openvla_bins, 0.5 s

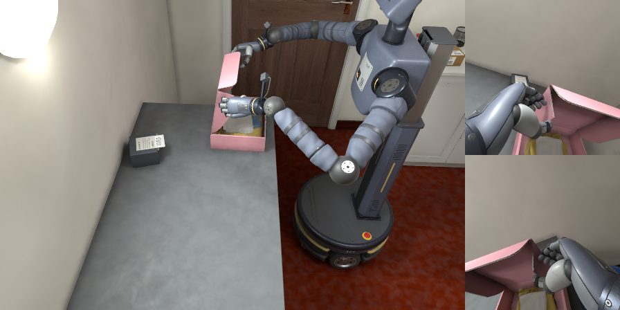R 19 -398 1580, -37 90 -23, -91 -31 27, 32, tips 15 24 124, 21 71 126, 4 70 125, -13 71 122, -28 73 109. L -4 -212 1382, -22 -26 94, 97 -14 19, 33, tips 15 -23 124, 22 -71 125, 4 -71 125, -12 -71 122, -28 -73 109. Base. Camera 1879, 1 -71 -70

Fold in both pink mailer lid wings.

145 135 133 132 121 127 82 128 128 128 128 128 128 128 128 128 128 128 128 128 128 128 146 135 133 125 127 136 85 128 128 128 127 128 128 128 128 128 128 128 128 128 128 128 128 128 128
